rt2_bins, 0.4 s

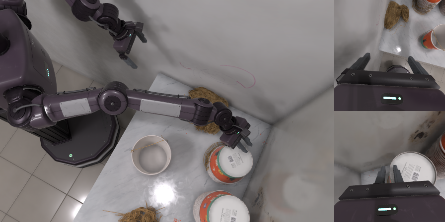R 786 -535 234, 44 -59 -68, -83 -56 -5, 22. L 497 -70 323, 35 -24 -91, -57 -82 0, 110. Camera 439 -616 1262, 9 29 -95, 95 -30 0

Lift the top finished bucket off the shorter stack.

0 128 128 122 128 128 128 205 128 129 128 128 128 128 0
